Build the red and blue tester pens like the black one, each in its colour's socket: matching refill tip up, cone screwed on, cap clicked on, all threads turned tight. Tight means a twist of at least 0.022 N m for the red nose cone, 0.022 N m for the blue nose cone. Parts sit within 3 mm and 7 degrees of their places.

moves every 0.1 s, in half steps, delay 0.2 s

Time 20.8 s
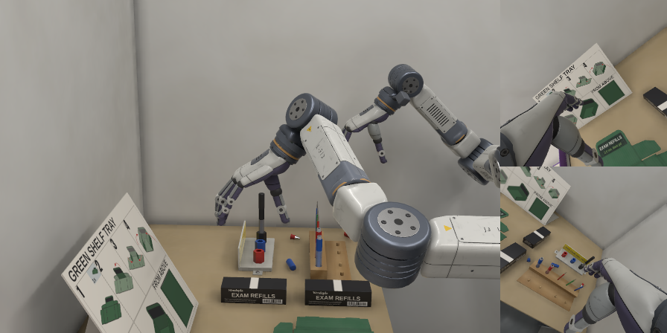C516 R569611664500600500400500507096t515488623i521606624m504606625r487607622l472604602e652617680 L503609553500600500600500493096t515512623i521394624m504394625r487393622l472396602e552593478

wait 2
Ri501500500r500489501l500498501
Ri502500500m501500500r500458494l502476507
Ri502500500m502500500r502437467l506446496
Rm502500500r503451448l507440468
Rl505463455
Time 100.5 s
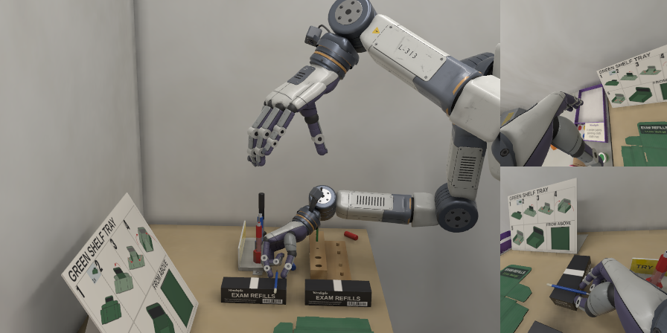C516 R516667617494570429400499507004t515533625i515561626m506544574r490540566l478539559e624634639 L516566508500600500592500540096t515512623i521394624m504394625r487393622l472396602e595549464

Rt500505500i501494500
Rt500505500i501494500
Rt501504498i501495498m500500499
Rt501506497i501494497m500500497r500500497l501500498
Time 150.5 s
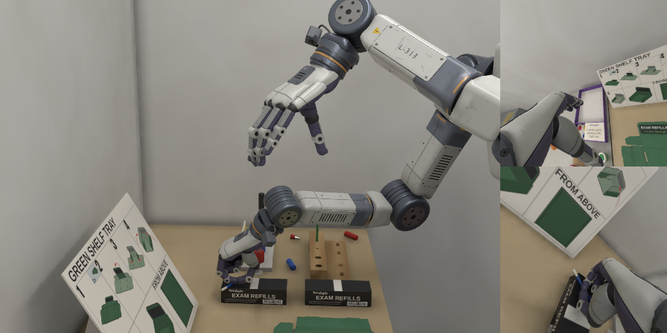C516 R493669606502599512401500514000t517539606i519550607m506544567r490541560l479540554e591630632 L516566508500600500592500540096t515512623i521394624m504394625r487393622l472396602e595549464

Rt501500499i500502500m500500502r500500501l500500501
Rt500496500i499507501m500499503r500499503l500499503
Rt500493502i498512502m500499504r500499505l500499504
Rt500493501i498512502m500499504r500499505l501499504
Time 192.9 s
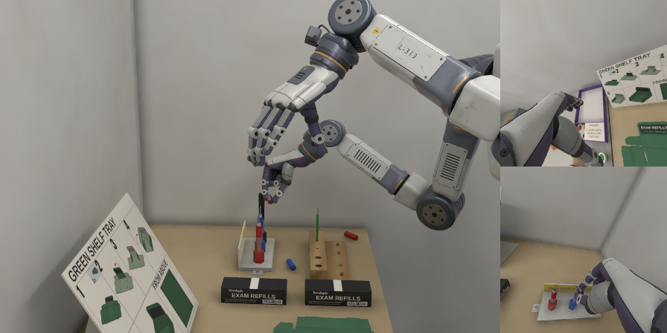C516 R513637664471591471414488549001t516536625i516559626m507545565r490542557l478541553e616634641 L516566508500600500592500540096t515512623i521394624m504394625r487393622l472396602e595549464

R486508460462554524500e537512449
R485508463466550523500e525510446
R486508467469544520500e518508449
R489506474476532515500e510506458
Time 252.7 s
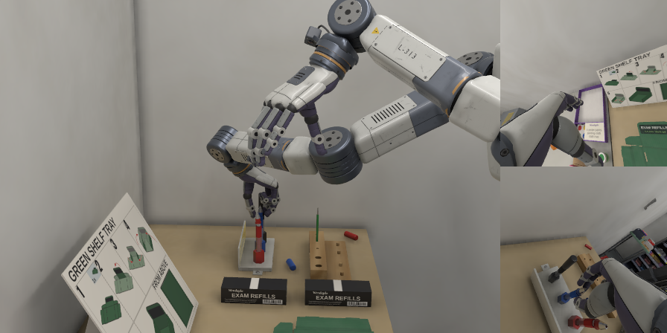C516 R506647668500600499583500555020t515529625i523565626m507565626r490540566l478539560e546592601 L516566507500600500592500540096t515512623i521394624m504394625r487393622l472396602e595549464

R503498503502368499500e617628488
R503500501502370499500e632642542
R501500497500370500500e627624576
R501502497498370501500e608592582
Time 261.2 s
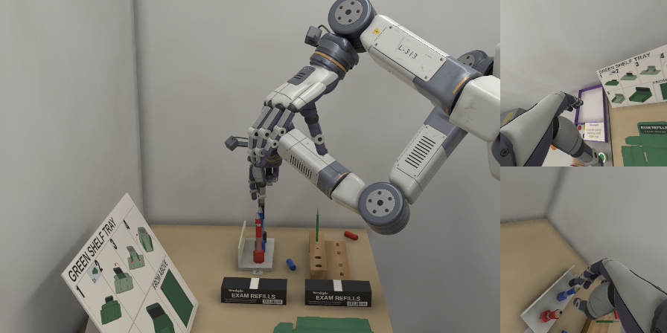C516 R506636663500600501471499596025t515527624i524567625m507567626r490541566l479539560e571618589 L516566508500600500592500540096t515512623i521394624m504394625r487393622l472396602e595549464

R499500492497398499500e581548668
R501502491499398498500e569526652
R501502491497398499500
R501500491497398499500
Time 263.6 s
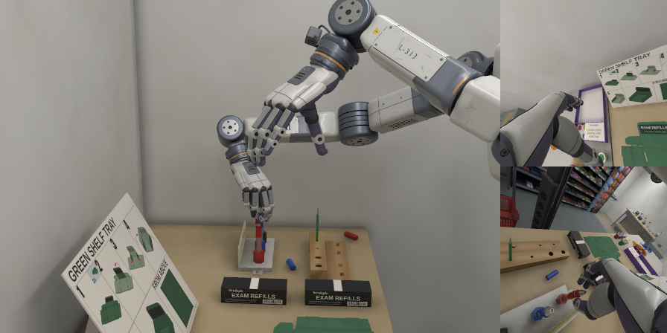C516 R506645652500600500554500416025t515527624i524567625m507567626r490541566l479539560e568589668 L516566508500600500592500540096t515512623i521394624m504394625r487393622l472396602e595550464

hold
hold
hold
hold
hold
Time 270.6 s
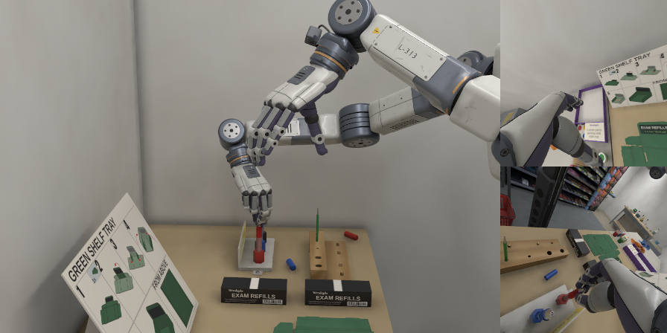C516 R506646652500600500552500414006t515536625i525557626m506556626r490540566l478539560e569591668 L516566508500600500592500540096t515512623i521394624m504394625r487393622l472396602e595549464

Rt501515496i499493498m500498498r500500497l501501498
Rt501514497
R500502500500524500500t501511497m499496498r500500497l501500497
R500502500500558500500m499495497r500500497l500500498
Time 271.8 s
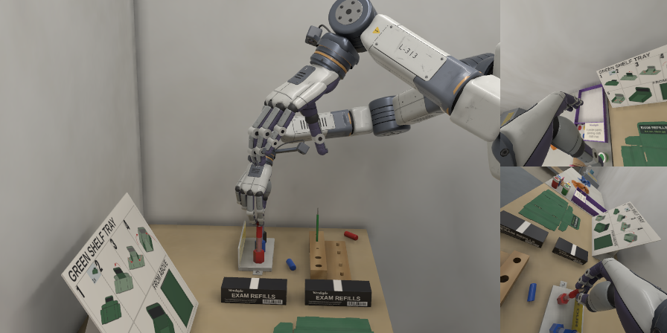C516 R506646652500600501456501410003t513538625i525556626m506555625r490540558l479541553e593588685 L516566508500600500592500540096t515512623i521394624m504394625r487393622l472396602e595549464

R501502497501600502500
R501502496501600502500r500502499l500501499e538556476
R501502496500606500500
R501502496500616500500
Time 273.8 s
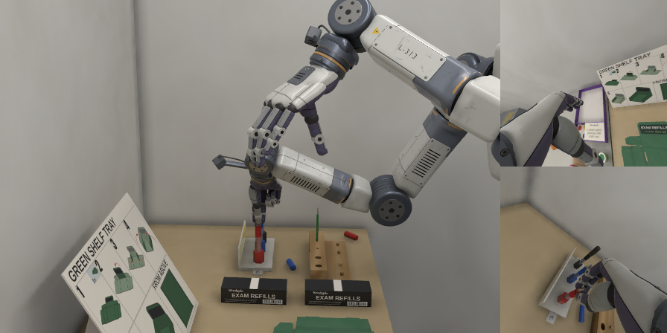C516 R506646651499600500515500599003t515538625i525557626m506555625r490543556l478542551e580627626 L516566507500600500592500540096t515512623i521394624m504394625r487393622l472396602e595549464

R499502496501582497500t502507498i499495498m500498499e417422423
R499500496501548497500t499500500i501500500m500501500
Rt500498500i500502500m500503500
Rt500496500i500504500m500504500
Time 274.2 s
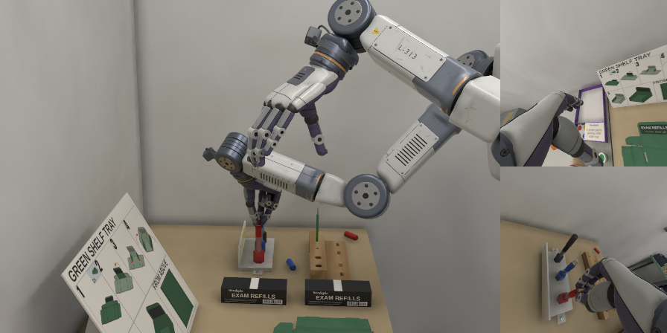C516 R505647651500600499571501571003t515538625i525557626m506554625r490543556l478542551e563614602 L516566507500600500592500540096t515512623i521394624m504394625r487393622l472396602e595549464

R501500502t501491499i499510500m500509500r500499502l500499501
Rt501493499i499507499r500497503l501498505
Ri499503499m500505500r500498506l500499504
Rt500499500i499499499r500499504l501498504
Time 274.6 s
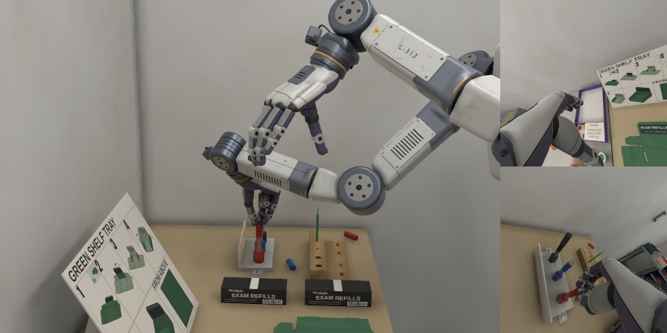C516 R506646651500600500576500565013t515533625i525562626m506560625r490542556l478541551e561612601 L516566508500600500592500540096t515512623i521394624m504394625r487393622l472396602e595549464

Rl500499504
Rt500501500i500499500r500500502l501499504
Rr500500502
Rr500500502
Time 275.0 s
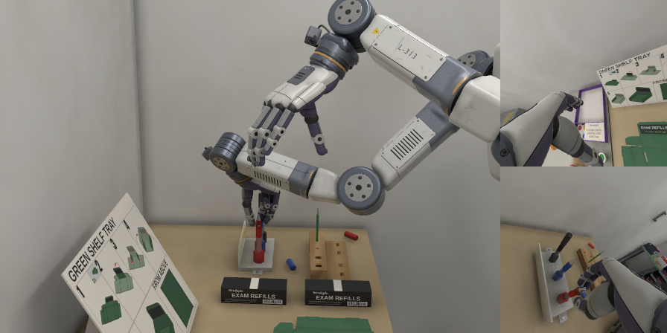C516 R505647651500600500576500565021t515528624i524565625m506565625r490540562l479539556e561612601 L516566508500600500592500540096t515512623i521394624m504394625r487393622l472396602e595549464

Rr500500502
R500500500500494500500r500500502
R500500500500464500500r500500502
R502500499500428500500
R502500499500394500500
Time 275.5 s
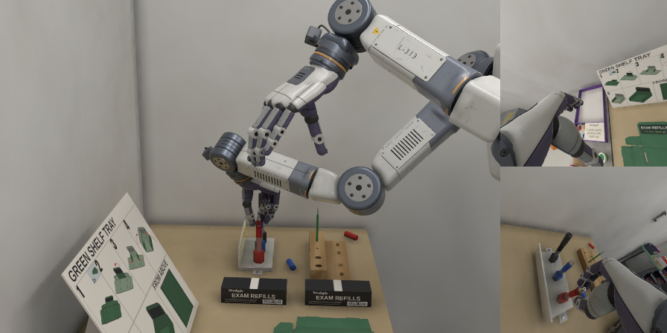C516 R505647651500600500575500566020t515529624i524565625m506565625r490540565l479539559e561612601 L516566508500600500592500540096t515512623i521394624m504394625r487393622l472396602e595549464

R503500497500376500500
R502500499500366500500
R502500499500364500500e607564543
R503500501500366500500
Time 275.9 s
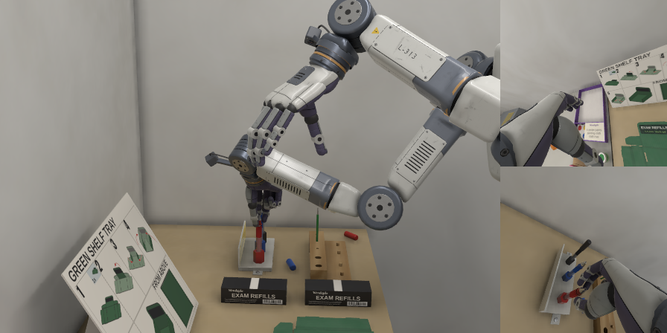C516 R506647651500600500526500596020t515529624i524565625m506565625r490540566l479539559e574623600 L516566507500600500592500540096t515512623i521394624m504394625r487393622l472396602e595549464

R503500501500366500500e588540585
R501500502500366500500
R501500502500366500500
R501500504498366501500
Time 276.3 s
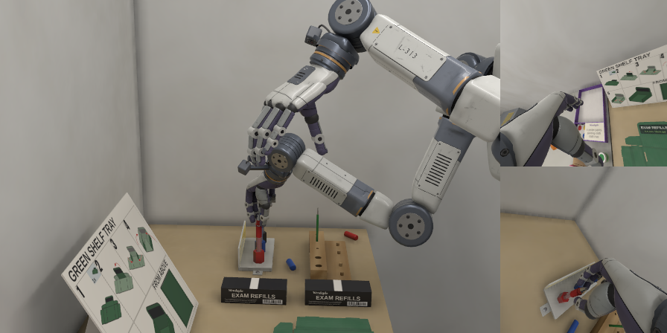C516 R506647651501600500443501582020t515529624i524564625m506565625r490540566l479539559e592633610 L516566508500600500592500540096t515512623i521394624m504394625r487393622l472396602e595549464

R501500504498366501500
R499500504498366501500
R499500504497364499500e482452621
R498500505497364499500
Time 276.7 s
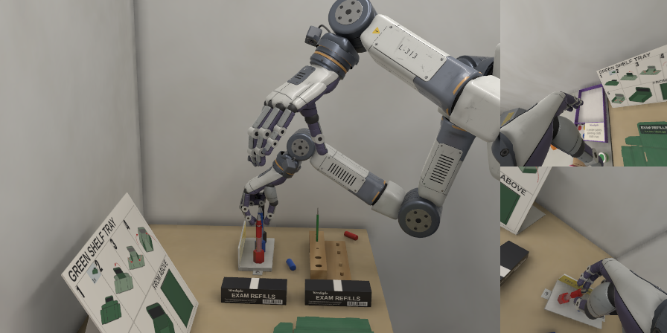C516 R506647651501600501400501509020t515529624i524564625m506565625r490540566l479539559e601634633 L516566508500600500592500540096t515512623i521394624m504394625r487393622l472396602e595549464

R498500505497366497500e435432587
R497500503497366499500
R497498503497366497500
R499496503497366499500e404406551
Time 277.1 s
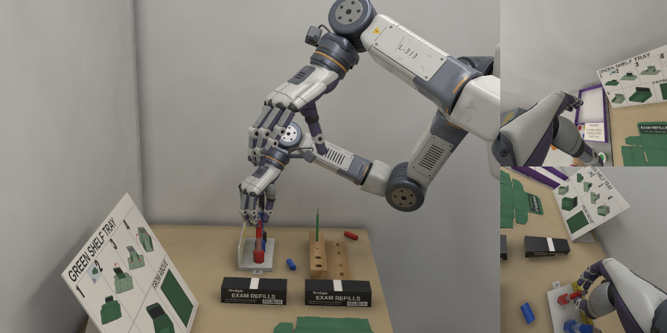C516 R506647651500600502429501429020t515529624i524564625m506565625r490540566l479539559e596624653 L516566508500600500592500540096t515512623i521394624m504394625r487393622l472396602e595549464

R499496504497372499500
R499498504497382499500e411408519
R499498503499394498500t500504500i500496500m500496500e420414509
R499496504499430498500m500495500
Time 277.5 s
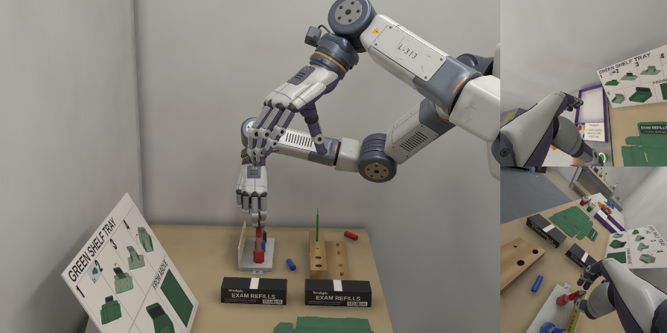C516 R506647651500600501507501400020t515529624i524564625m506565625r490540566l479539559e579608662 L516566508500600500592500540096t515512623i521394624m504394625r487393622l472396602e595549464

Rt500504500i500495500m500495500
R501500502t500504500i500495500m500495500
Ri500495500m500495500
Rt500504500i500495500m500495500
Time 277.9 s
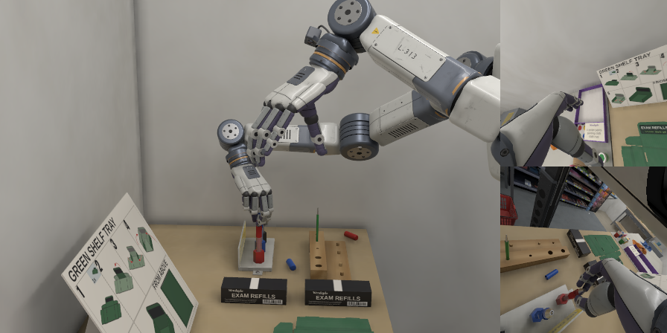C516 R506646651500600500554500416012t515533624i524560625m506560625r490540566l479539559e568596663 L516566507500600500592500540096t515512623i521394624m504394625r487393622l472396602e595549464

Rt500499500i499500500m500495500
Rm500497500
Rt500506499i499497499m500499499
Rt501511497i499494498m500498498r500500497l500501498
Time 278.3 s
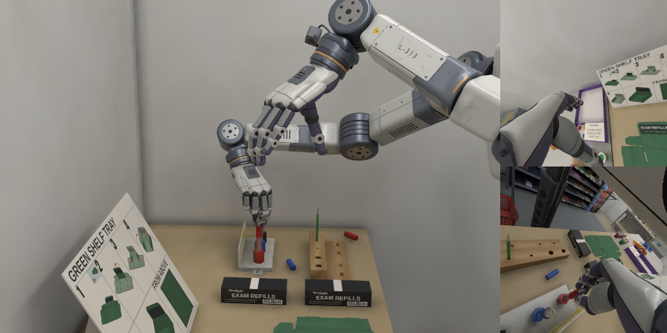C516 R506646652500600500554500416007t515534625i524557626m506555626r490540566l479539559e568596663 L516566508500600500592500540096t515512623i521394624m504394625r487393622l472396602e595549464

R500500500500504500500t500507498i500496499m500500499l501500497e503496508
R500502500501532502500t501507498i500496499m500498499r500500497l501500497e526494531
R501502502501568502500t501507498i499495498m500497498r500500497l500500498
R504502501500602500500t502508498i499494498m500496498r500500497l500500498
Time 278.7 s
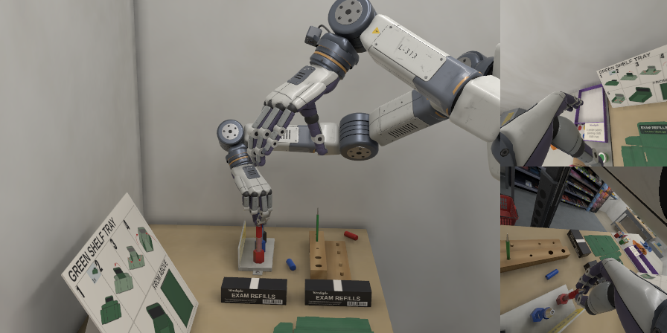C516 R506646652500600500553500415005t515536624i524557626m506555625r490540564l479539557e568596663 L516566508500600500592500540096t515512623i521394624m504394625r487393622l472396602e595549464

R504502501500620500500t502510497m500495498r500500497l500500498
R504500499500630500500t502511497i499494498r500500497l501501498e619550536
R502500499501634502500t502512496i498494498l501501498
R502502499499636503500r500501498l500501498e615562501
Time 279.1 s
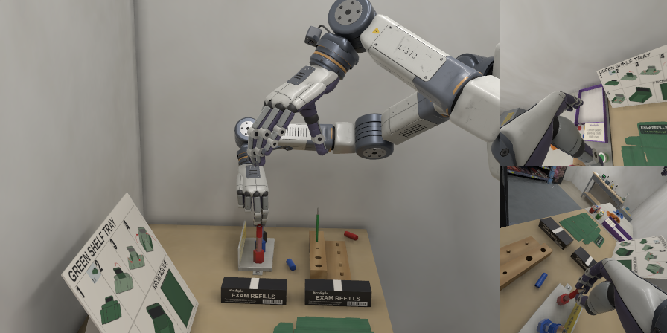C516 R506647652500600501501501400005t515536624i524556625m507555625r490540560l479539555e582599672 L516566508500600500592500540096t515512623i521394624m504394625r487393622l472396602e595549464

R502502499499636503500
R504502499499636503500e579562465
R503502497501634502500t503511496m499495497r499501499l500501499
R501502497501634502500e525574421
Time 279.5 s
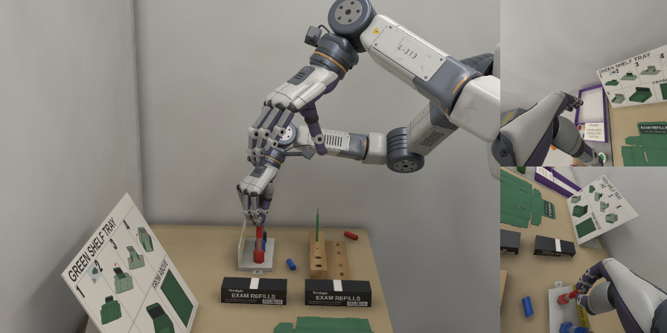C516 R506647652501600501425501434005t514536624i524556626m507555625r491541558l479540552e602609674 L516566508500600500592500540096t515512623i521394624m504394625r487393622l472396602e595549464

R501500496500636500500
R499500496500636500500i499493498r500501499l500501499
R499500496501636502500
R499500496501636502500
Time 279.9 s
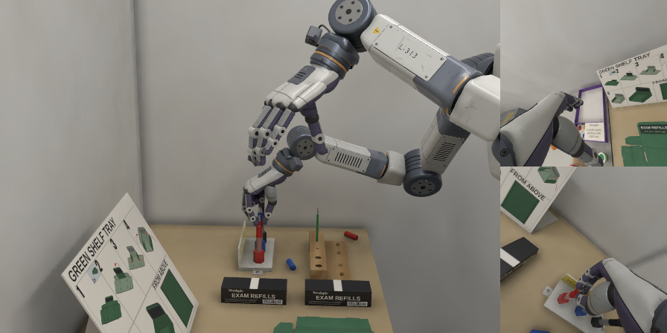C516 R506647652501600500401500513005t515536624i524556626m506555625r490541557l478541551e608622662 L516566508500600500592500540096t515512623i521394624m504394625r487393622l472396602e595549464

R499500498500636500500
R499500498502634499500
R497498499502634499500e392488377
R497498499502636499500t502510497i498492497m500495498r500501500e386470354
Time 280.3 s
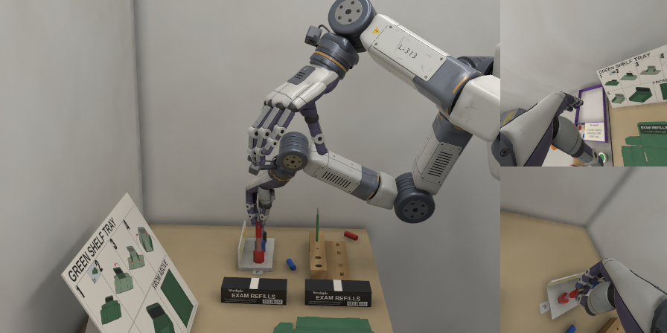C516 R506647651499600499446500584004t515536624i525556626m506555625r490542556l478542551e597630640 L516566508500600500592500540096t515512623i521394624m504394625r487393622l472396602e595549464

R497498499500636500500e380446348
R499500498499634498500e373416354
R501500497499634498500e370386381
R501500497499634498500e371364419
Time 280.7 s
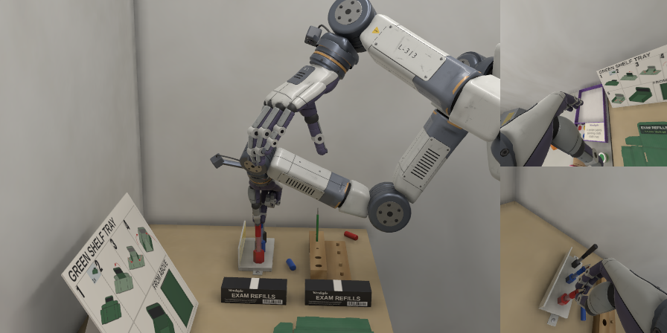C516 R505647652499600500529501596004t515536624i525556626m506554625r490543556l478542551e577626615 L516566508500600500592500540096t515512623i521394624m504394625r487393622l472396602e595549464

R501502496501632497500e382354468
R501502496501622497500e403366509
R498500494499608498500t502509498i498494498m500497499e427386534
R499498496499570498500t501503499i499498499m500499499
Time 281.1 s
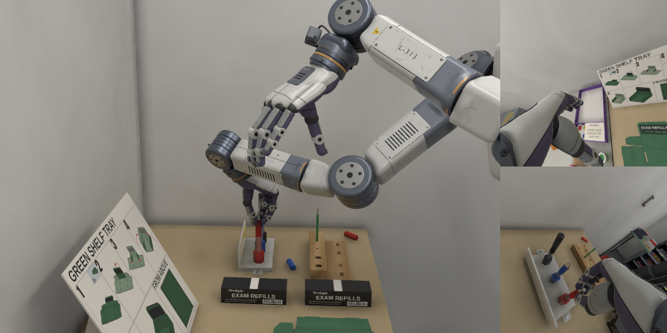C516 R506647652499600500591501541004t515536624i525556626m506554625r490543556l478542551e554603599 L516566507500600500592500540096t515512623i521394624m504394625r487393622l472396602e595549464

R499498498500532500500t500499500i500501500m500501500
Rt500497500i500503500m500503500
Rt500495500i500505500m500505500
R499500498t500493500i500509500m500509500r500500503l500499501
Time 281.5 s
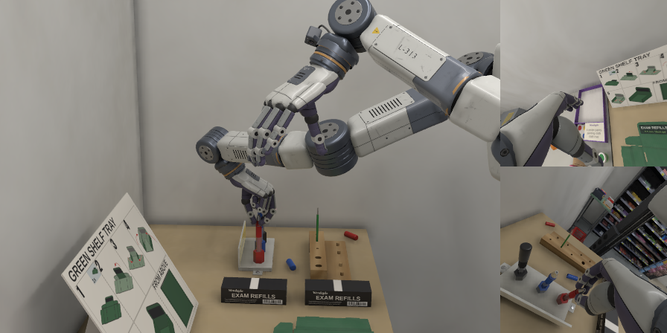C516 R506647651500600500600500491006t515535624i525557626m506555625r490543556l478542551e544588604 L516566508500600500592500540096t515512623i521394624m504394625r487393622l472396602e595549464

Rt500497500i500506500r500499504l501498505
Ri499503500r500496505l500498504
Rr500498505l501498506
Rr500500504
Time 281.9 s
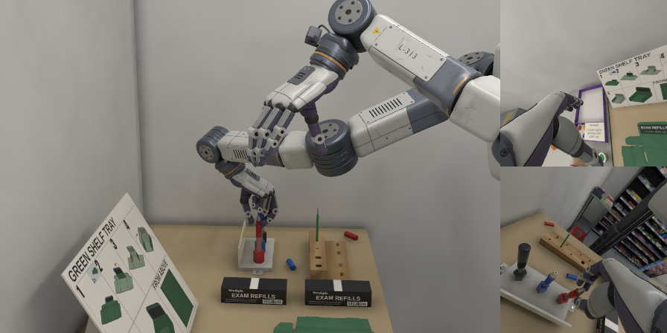C516 R505647651500600501600500491020t515529624i525565626m506563625r490543559l478541552e544589604 L516566507500600500592500540096t515512623i521394624m504394625r487393622l472396602e595549464

Ri500499500r500501503l501500504
Rr500500502l500500502
hold
Rr500499501
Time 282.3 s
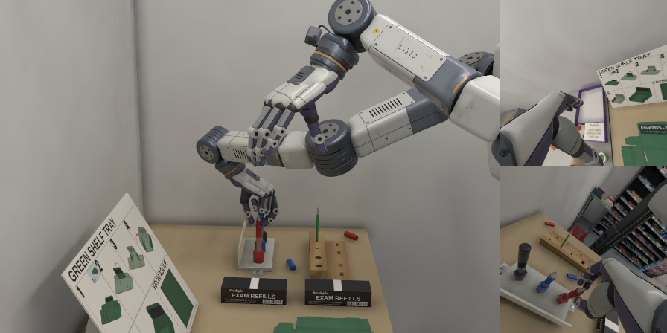C516 R505647651500600501600500491020t515529624i524564626m506565625r490541565l479539559e544589604 L516566508500600500592500540096t515512623i521394624m504394625r487393622l472396602e595549464

R500500500500484500500r500500501e497494486
R500500500500450500500e502492453
R500500500500414500500e518506419
R501500497499386498500
R504498499501374497500e572576404
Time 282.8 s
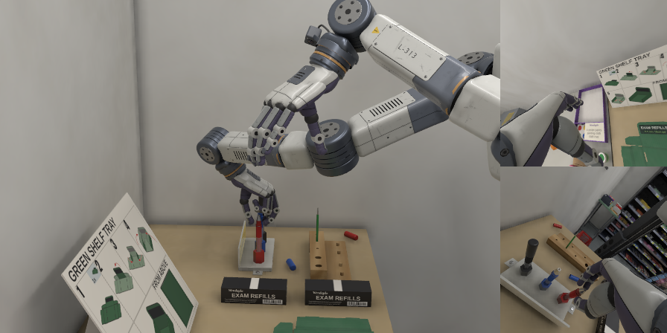C516 R505647652499600500600501510020t515529624i524564626m506565625r490540566l479539559e544588601 L516566508500600500592500540096t515512623i521394624m504394625r487393622l472396602e595549464

R504498499501366497500e602620434
R503500501502366499500e627650480
R500500500502366499500e638656536
R500500500500364500500e642648587
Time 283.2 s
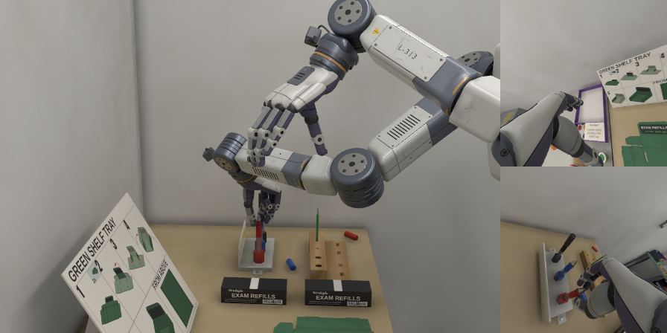C516 R506647651500600500562500578020t515529624i524564626m506565625r490540566l479539559e556600585 L516566507500600500592500540096t515512623i521394624m504394625r487393622l472396602e595549464

R499500498500364500500e637626627
R501502497500364500500e623592635
R501502497500364500500
R503500501497364499500e584534610
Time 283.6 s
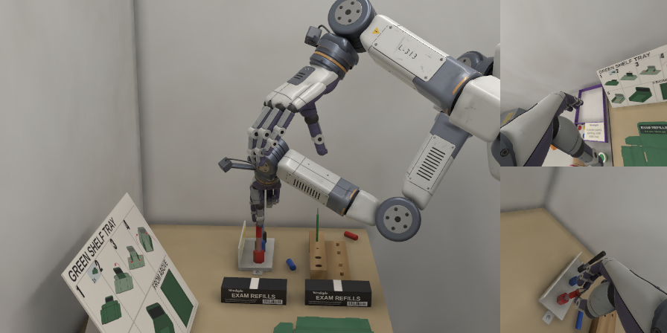C516 R506647651500600501480499598020t515529624i524564626m506565625r490540566l479539559e581627597 L516566508500600500592500540096t515512623i521394624m504394625r487393622l472396602e595549464

R501498502498366501500
R502498506498366501500
R500500506498366501500
R499500509498366501500
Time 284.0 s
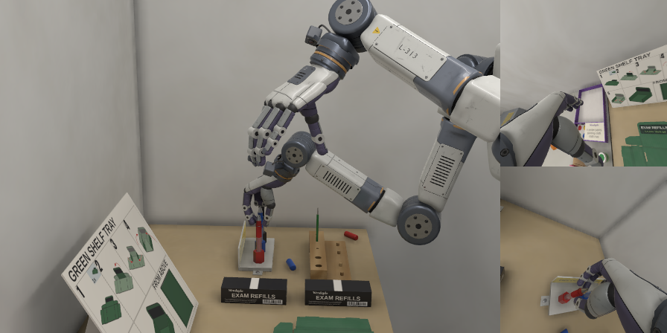C516 R506647650501600501412500547020t515529624i524564626m506565625r490540566l479539559e598635619 L516566507500600500592500540096t515512623i521394624m504394625r487393622l472396602e595549464

R498498507497368499500e489456623
R498498507497368499500
R498496505497368499500e444436592
R498498507496366499500
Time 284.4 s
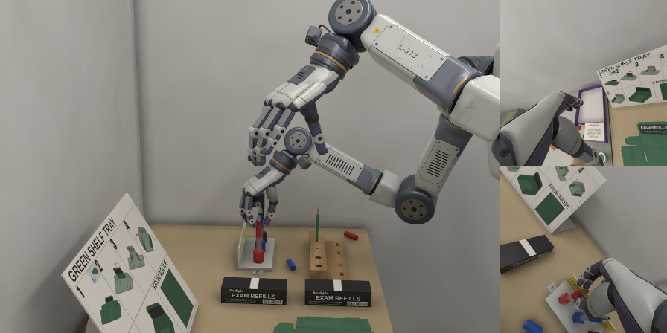C516 R506647651501600502407501464020t515529624i524564626m506565625r490540566l479539559e601631643 L516566508500600500592500540096t515512623i521394624m504394625r487393622l472396602e595549464

R496496506496366499500
R496496506497368499500
R496494506497370499500e400406536
R498494505497376499500e405410519
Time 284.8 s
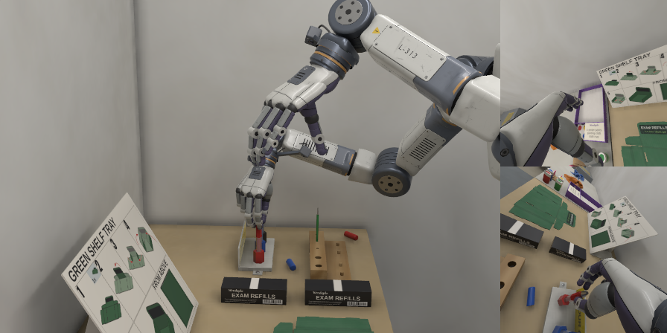C516 R506648651500600501468501405020t515529624i524564626m506565625r490540566l479539559e590618658 L516566508500600500592500540096t515512623i521394624m504394625r487393622l472396602e595549464

R498496505500386500500e416410513
R499498503500408500500t500505500i500494500m500496500e434426505
R499498504500446500500
Ri500493499m500495500
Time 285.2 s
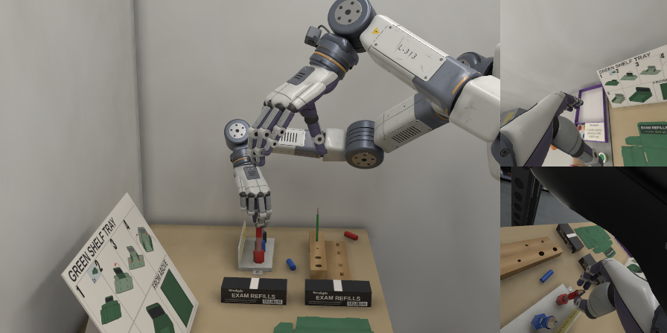C516 R505647651500600501544501410020t515530624i524564626m506564625r490540566l479539559e572601663 L516566508500600500592500540096t515512623i521394624m504394625r487393622l472396602e595549464

R501500502t500504500i500493499m500495500
Rt500504500i500494500m500495500
Rt500499500i499500500m500495500
Ri499501499m500495500
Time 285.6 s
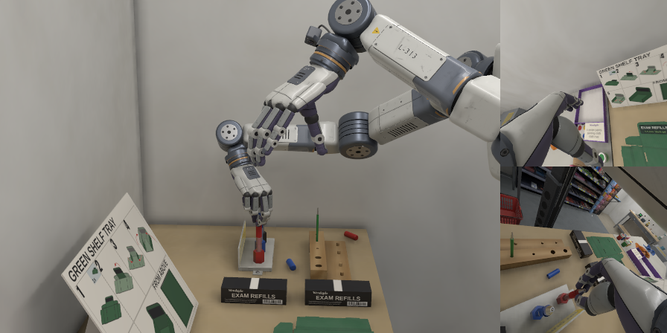C516 R506647652500600500557500418008t515534625i524556626m506558625r490540566l479539559e567596663 L516566508500600500592500540096t515512623i521394624m504394625r487393622l472396602e595549464

Rm500495500
Rt501506499i500496500m500500499
Rt501511497i499494499m500500498r500500498l500500498
R500500500500514500500t500509498i500495499m500500499r500500497l501500497e509496514
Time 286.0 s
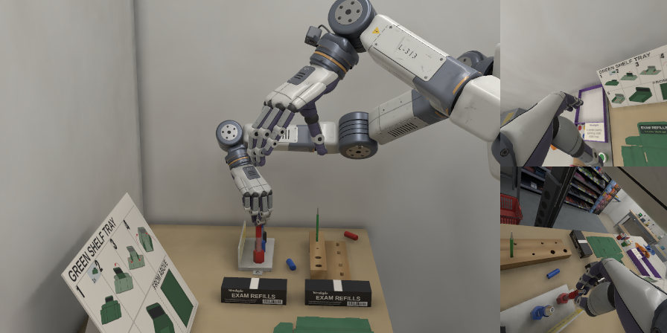C516 R506647652500600500557500418008t515532625i523557625m506553626r490540566l479539559e567596663 L516566508500600500592500540096t515512623i521394624m504394625r487393622l472396602e595549464

R502502499500546500500i499495498m500498499e536500536
R503502501500582500500t501508498m500497499r500500497l501501497
R503502501500610500500t502509497i498495498m500496498r500500497
R503502501500626500500t503511497i499495498l500500498
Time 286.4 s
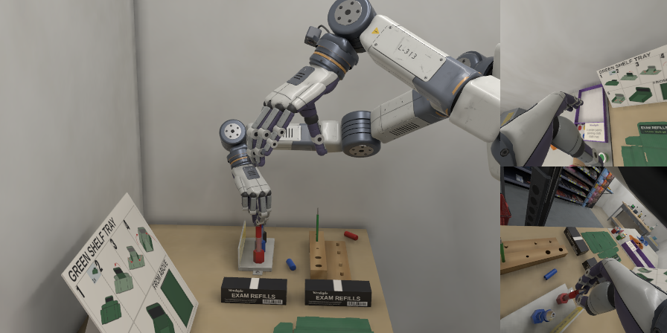C516 R506647652500600501542501409005t514535624i524555626m506555625r490540563l479539557e570595666 L516566507500600500592500540096t515512623i521394624m504394625r487393622l472396602e595549464

R502502499499632503500t503512497i499494498r500500497l500500498e622552533
R502502499499634503500m499496499l500500498
R502502499499634503500t502512496i498493497r500501497l500501498e611560496
R502502499501634502500t502511496l500501498
